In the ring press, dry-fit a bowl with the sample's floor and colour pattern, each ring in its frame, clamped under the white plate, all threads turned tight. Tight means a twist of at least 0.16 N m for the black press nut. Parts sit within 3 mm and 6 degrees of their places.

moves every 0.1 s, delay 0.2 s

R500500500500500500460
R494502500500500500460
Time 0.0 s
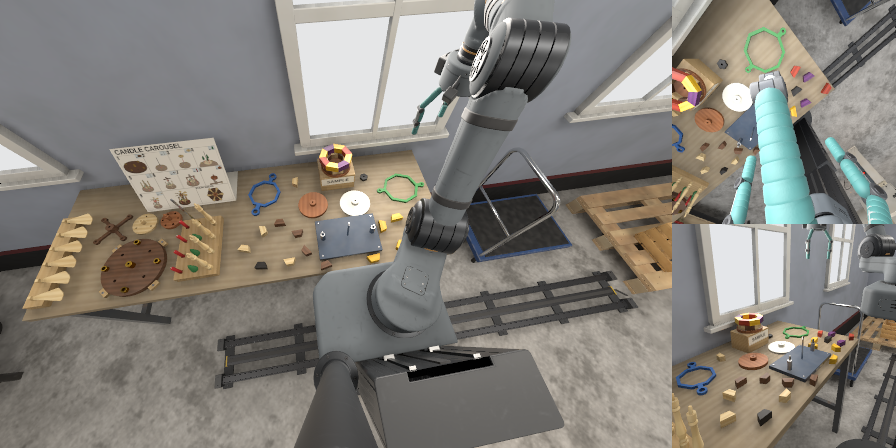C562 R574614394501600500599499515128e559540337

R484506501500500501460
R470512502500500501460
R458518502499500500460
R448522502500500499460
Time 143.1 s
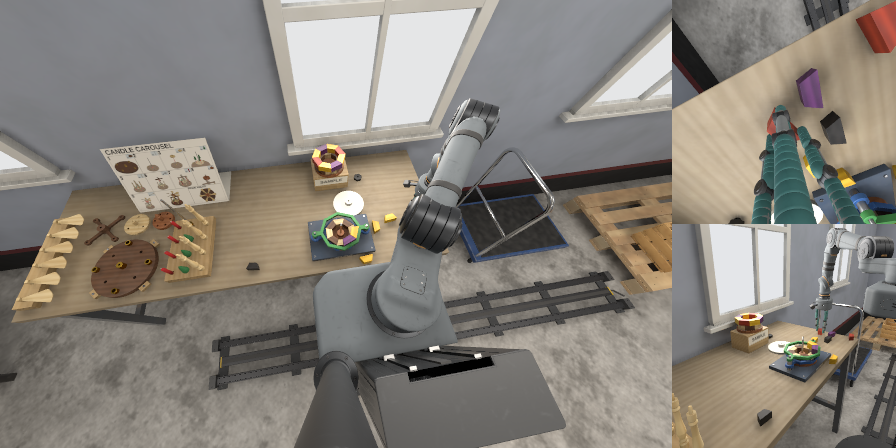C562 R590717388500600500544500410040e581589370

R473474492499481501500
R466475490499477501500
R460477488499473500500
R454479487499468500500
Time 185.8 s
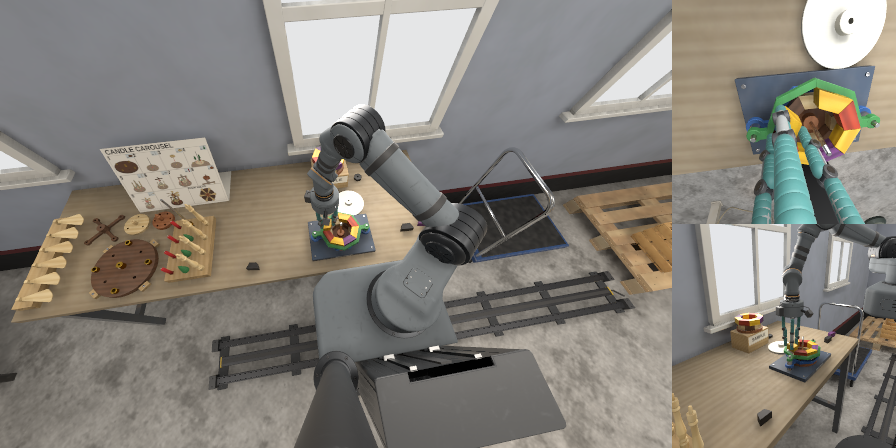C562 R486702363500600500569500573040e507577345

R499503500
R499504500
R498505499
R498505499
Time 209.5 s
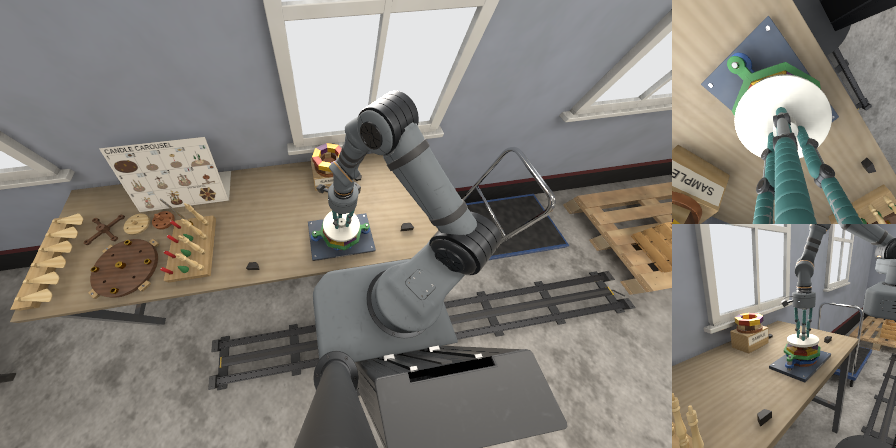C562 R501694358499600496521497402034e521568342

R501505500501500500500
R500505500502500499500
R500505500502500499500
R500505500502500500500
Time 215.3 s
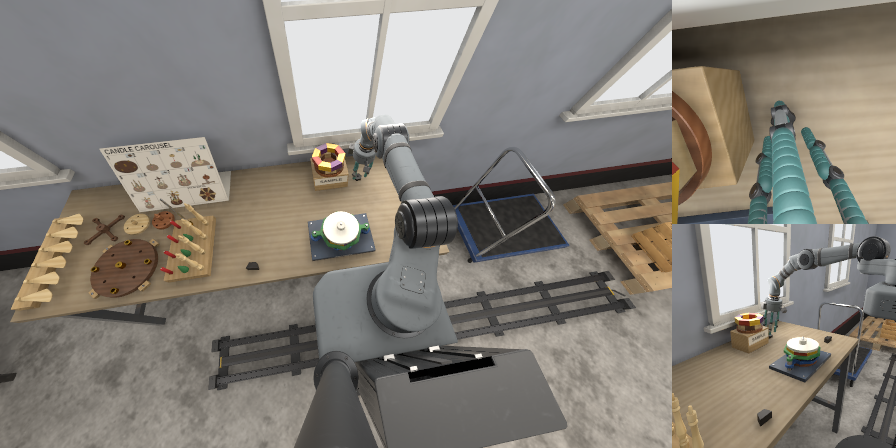C562 R526717441494599513571495570054e536614381

R500510500
R500505497500500499500
R501502494499500499500
R500500489498500499500
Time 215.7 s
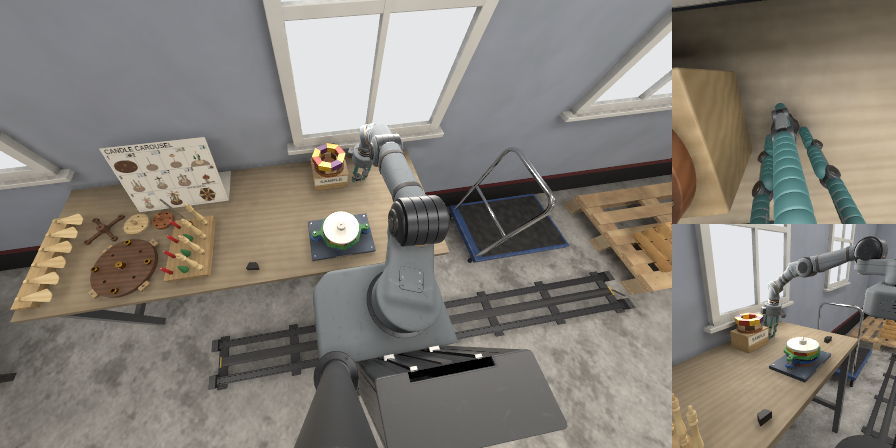C562 R526723441494599512571495571043e535622380

R499500483496500498500
R499500479495500498500
R498500477495500498500
R499500478495500498500e499491497
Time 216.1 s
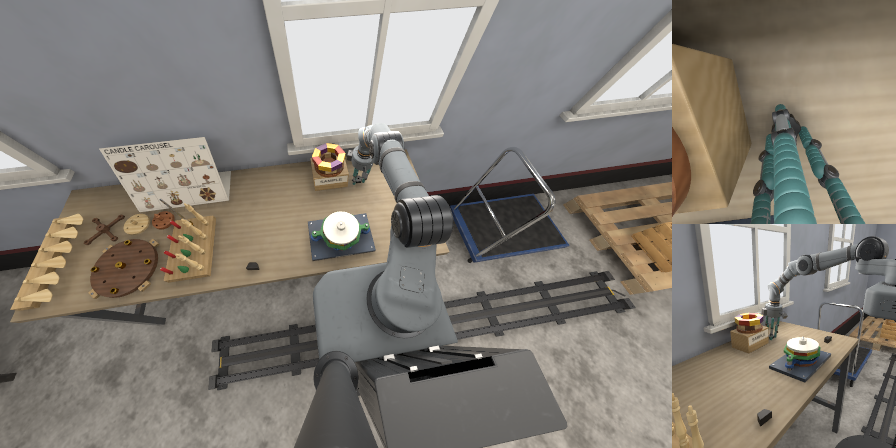C562 R526724436496600509571496571043e535619380

R499500480495500498500e499496496
R500500486496500499500e499497499
R499501491498500499511
R499501496
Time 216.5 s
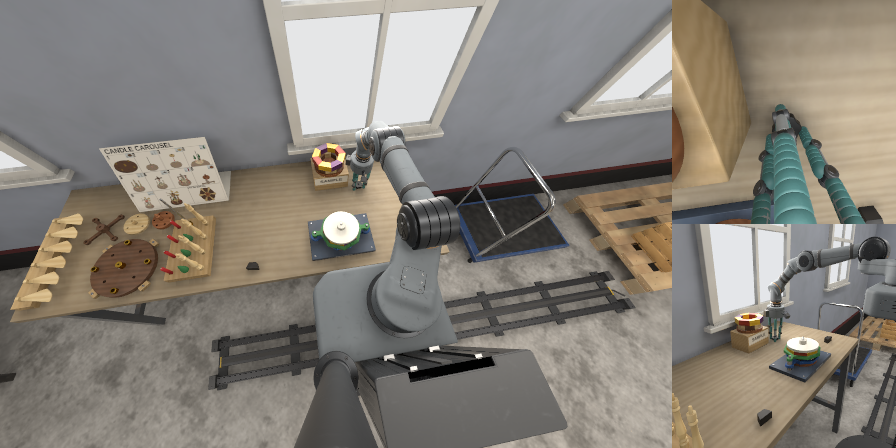C562 R525724428499600503571499571043e534615379

R500500498499500500500
hold
R500500500
hold
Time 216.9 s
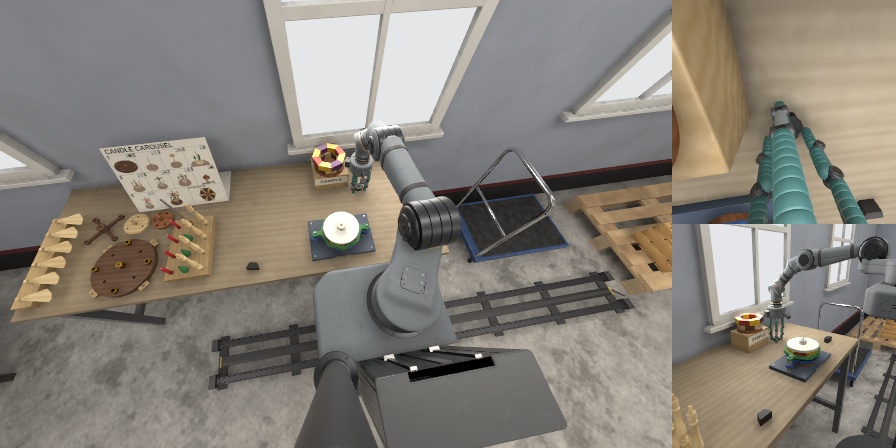C562 R525724425500600500571500571054e534614379

hold
hold
hold
R502500503500505500500
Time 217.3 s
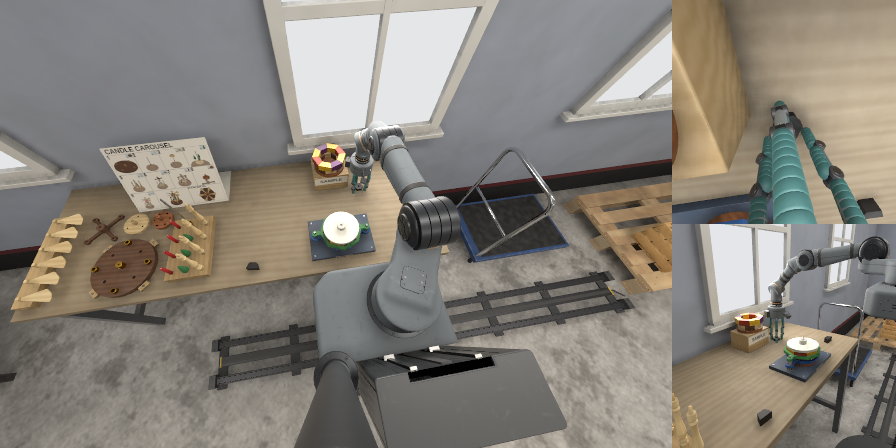C562 R525724425500600500571500571054e534614379

R503500505500510500460
R502500503500508500460
R501500501500503500460
R500500500500500500460
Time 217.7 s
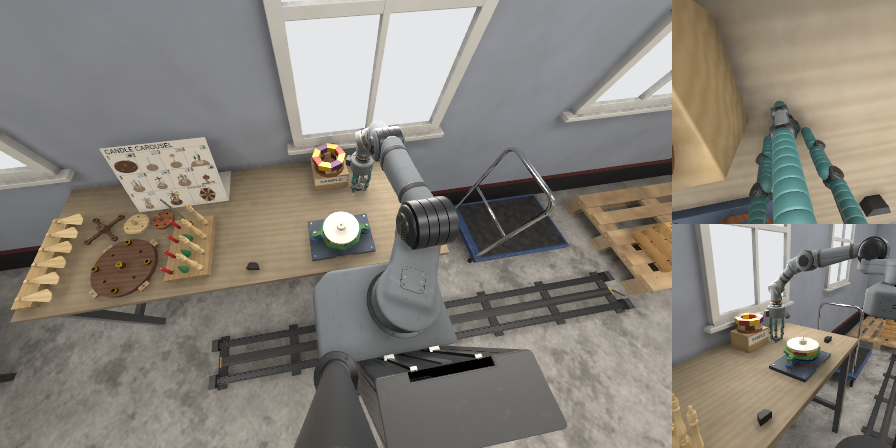C562 R526724426500600500577500564052e534615380

R500500500500500500460
R500500500500500500490
R500500500500500500490
R500500500500500500490
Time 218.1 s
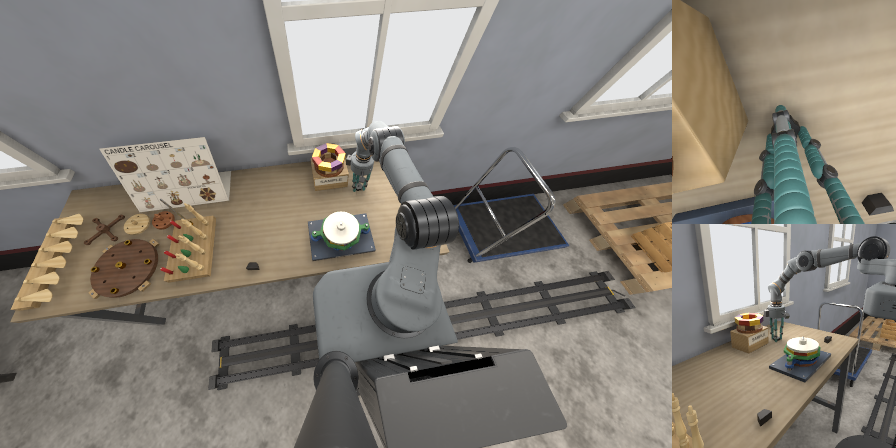C562 R526724426500600500578500563040e534615380

hold
hold
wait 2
R500490500500498500500
R500479499500496500500
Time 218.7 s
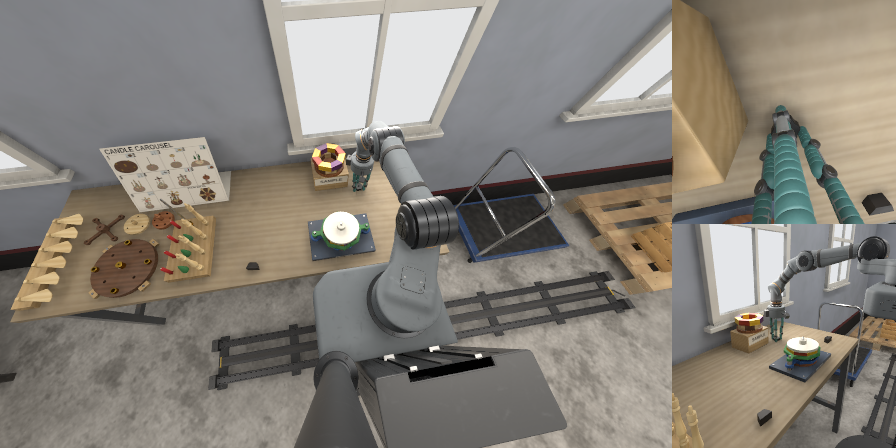C562 R526724426500600500577500563039e534615380

R499472495500492500500
R497469489500488500500
R495468484500484500500
R493469479499480500500
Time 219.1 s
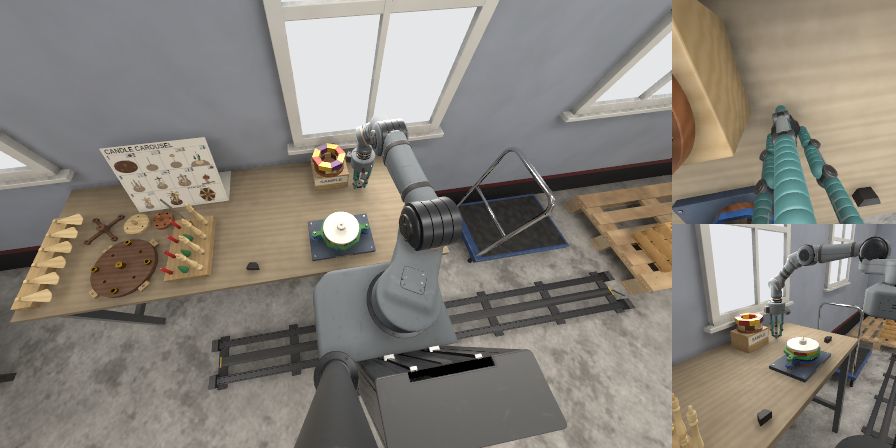C562 R526719425500600500575500567039e535607379

R490470473499475500500
R488471468499471500500e497464480
R487472462499467500500e497468476
R486474458498463500500
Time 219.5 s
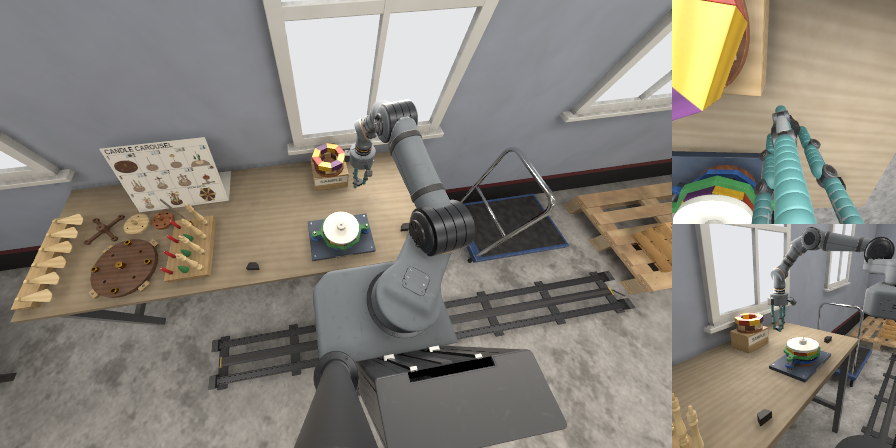C562 R522703416500600501549499587039e534590373

R484477454498461500500
R483480452499459500500
R482483448499458499500
R481485445499459499500
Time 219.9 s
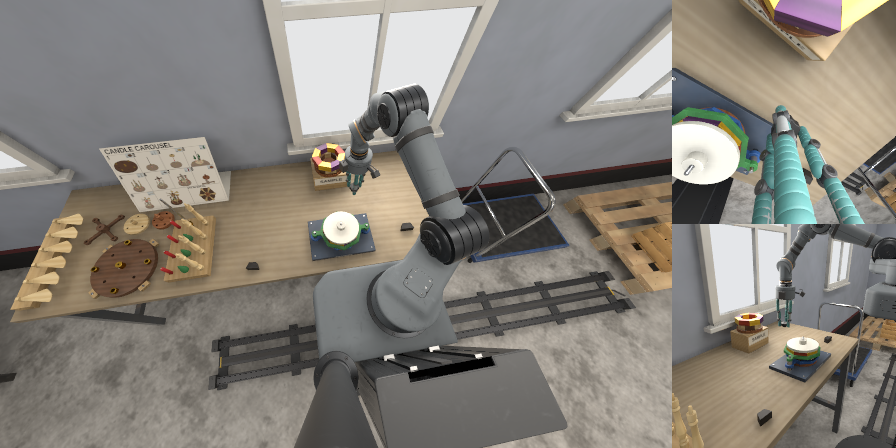C562 R517693401500600501505499600039e532575362

R481489446499462500500
R482494449498467500500
R484499456498475500500
R487504464499482500500
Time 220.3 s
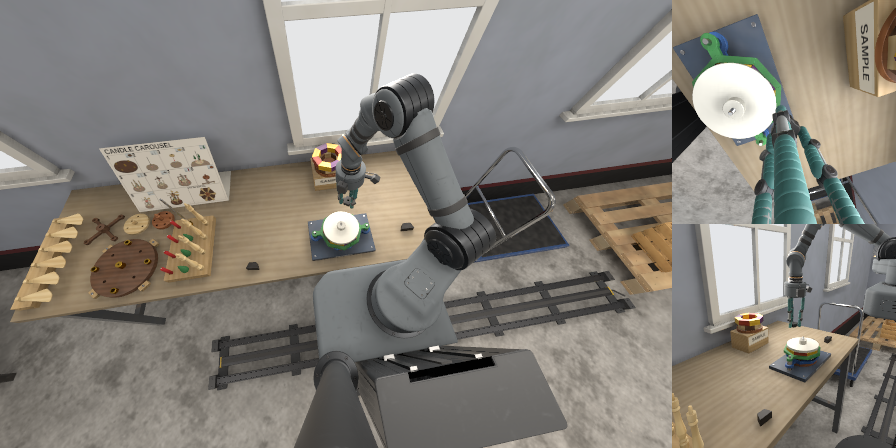C562 R507685376500600502441499580039e527563348

R491509475499489500500
R495511486499495500500
R498508494
hold
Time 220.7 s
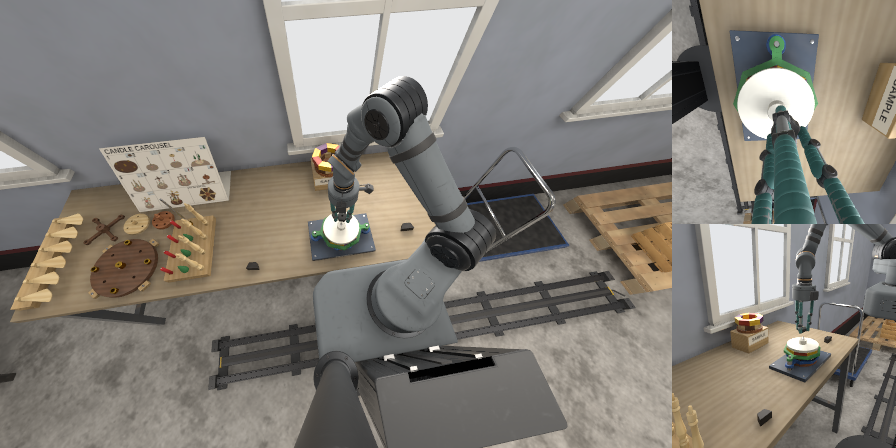C562 R502686360500600501420500560039e521561340

hold
hold
R500501500
R501502500
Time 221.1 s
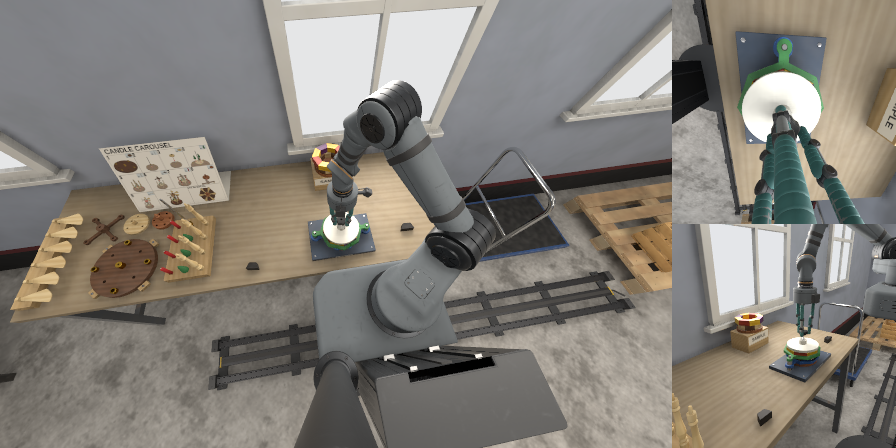C562 R501689358500600500419500559039e520562340

R501503500
R501504500
R500504500
R500505500
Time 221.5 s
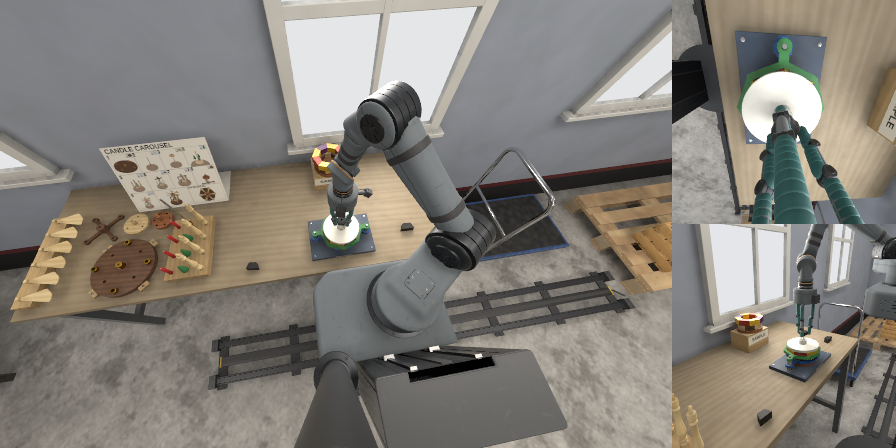C562 R501689358500600500419500559039e520562340

R500506500
R500500500
hold
hold
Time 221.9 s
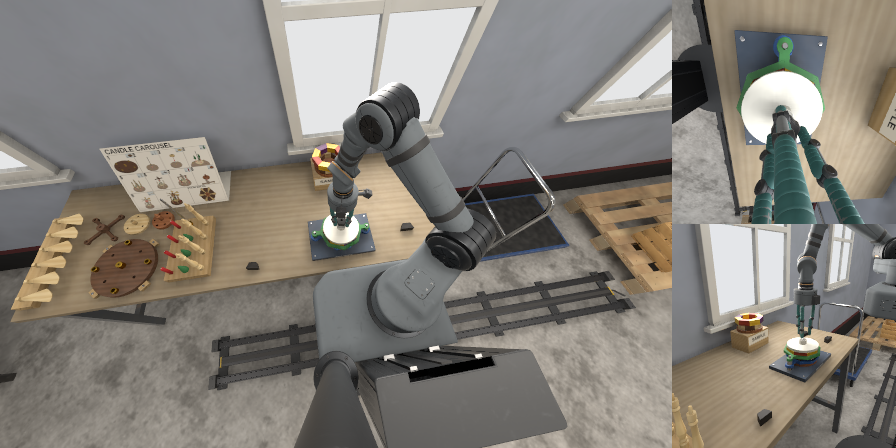C562 R501690358500600500419500559039e519563341

hold
hold
hold
R500497500
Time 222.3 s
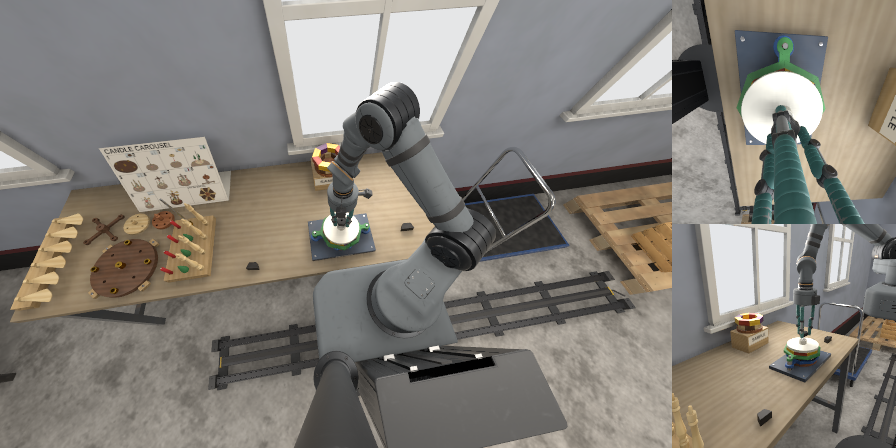C562 R501690358500600500419500559039e519563341

R500495500
R500496500
hold
hold
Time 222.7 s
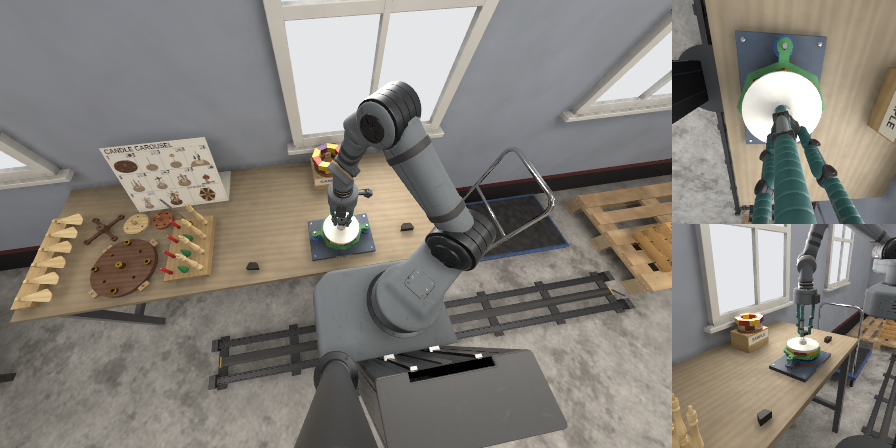C562 R501689358500600500419500559039e520562340

hold
R500501500
R500502500
R499503500
R499504500
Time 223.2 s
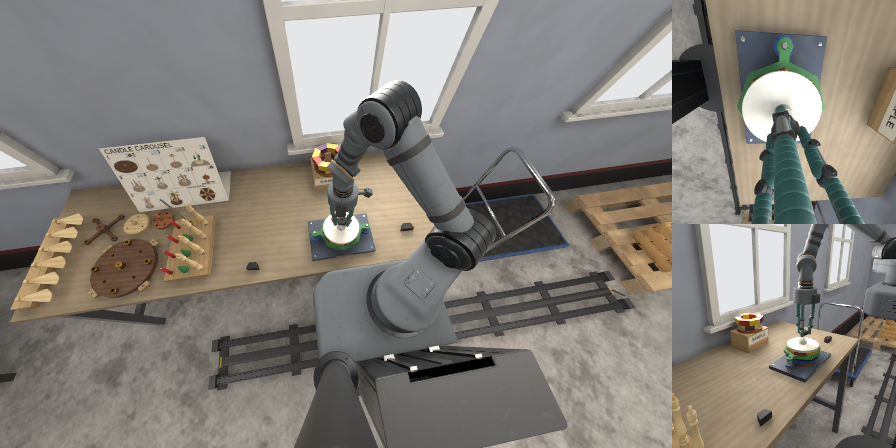C562 R501689358500600500419500559039e520562340

R500504500
R500504500
R500505500
R500505500
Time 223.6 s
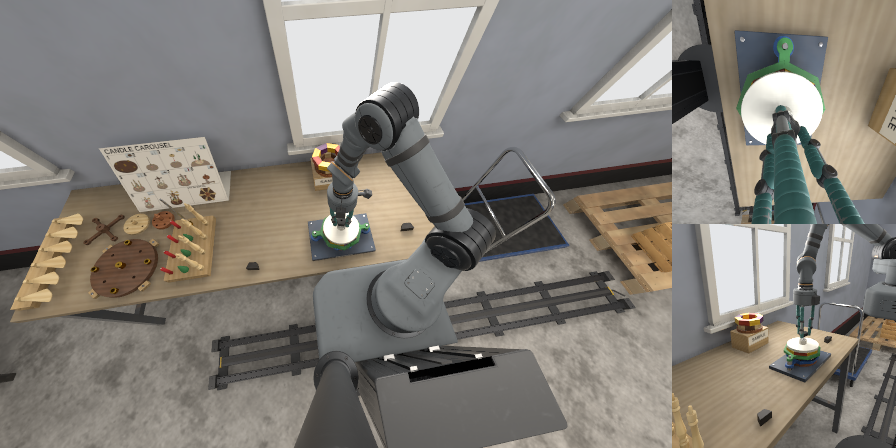C562 R501691358500600500419500559039e519563341

R500504500
R500504500
R501503500
hold
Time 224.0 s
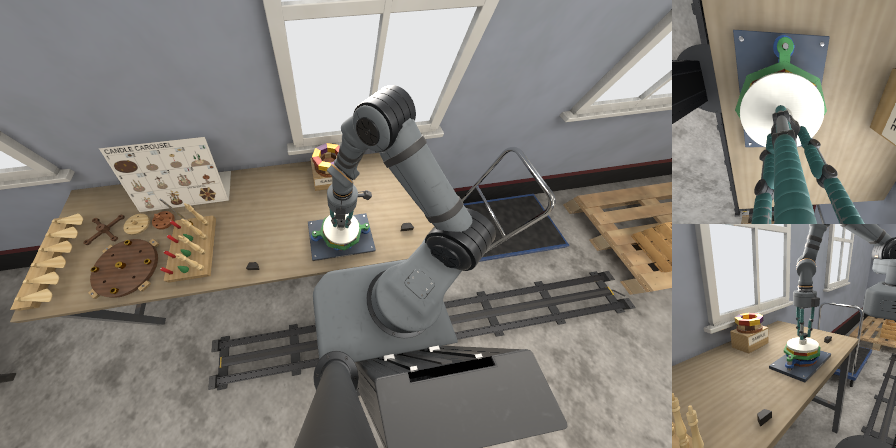C562 R501692358500600500419500559039e518565341

hold
R500502500500523500504
R500502500500547500500
R500502500500556500500
